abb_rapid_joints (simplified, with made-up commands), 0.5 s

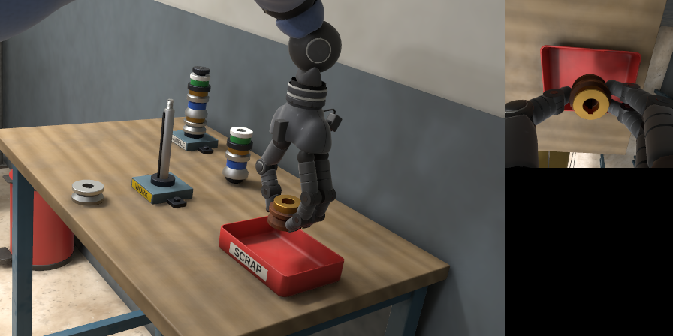R joints 130 22 -129 92 -67 35 -124, 830 -145 99, 0 0 -100, 15 -99 0, 44, tips 0 -34 176, 15 32 177, -15 34 177. Torso joints 448. Camera 303 -885 497, 49 80 -35, 87 -47 14
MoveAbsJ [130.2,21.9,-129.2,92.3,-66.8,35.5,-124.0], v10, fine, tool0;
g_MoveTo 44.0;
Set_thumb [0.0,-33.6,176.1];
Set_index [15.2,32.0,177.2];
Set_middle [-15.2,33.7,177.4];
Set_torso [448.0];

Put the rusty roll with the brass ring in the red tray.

MoveAbsJ [129.3,22.0,-129.2,92.6,-66.2,34.5,-123.5], v10, fine, tool0;
g_MoveTo 29.1;
Set_thumb [0.0,-23.6,174.2];
Set_index [15.2,26.0,176.2];
Set_middle [-15.2,23.7,175.3];
